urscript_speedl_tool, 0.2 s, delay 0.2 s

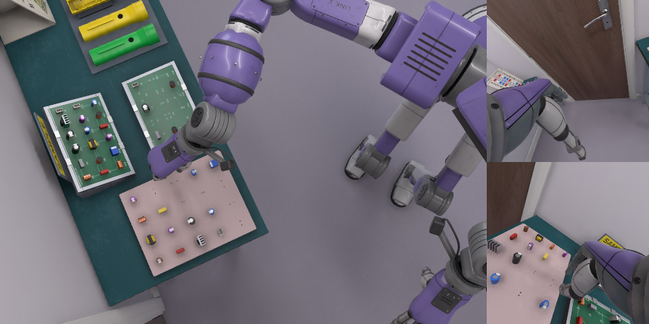R -138 1198 229, -4 100 -2, -91 -4 -40, 11, tips 15 28 124, 15 66 125, 7 43 71, -10 41 65. L 326 1027 -41, 1 100 0, 53 0 85, 96, tips 15 12 123, 21 -106 124, 4 -106 125, -13 -107 122. Base. Camera 2048, 2 98 21, 100 -2 0

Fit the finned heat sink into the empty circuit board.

speedl(in_tool([0.278, 0.006, 0.011, 0.00, 0.00, 0.00]), a=5) # right
rq_move(227) # right
set_thumb([0.000, 0.000, 0.000]) # right
set_index([0.000, 0.000, 0.000]) # right
set_middle([0.004, 0.000, 0.005]) # right
set_ring([0.000, 0.000, 0.000]) # right
speedl(in_tool([0.000, 0.000, 0.000, 0.00, 0.00, 0.00]), a=5) # left
rq_move(0) # left
set_thumb([0.000, 0.000, 0.000]) # left
set_index([0.000, 0.000, 0.000]) # left
set_middle([0.000, 0.000, 0.000]) # left
set_ring([0.000, 0.000, 0.000]) # left
set_base([0.000, 0.000, 0.00])
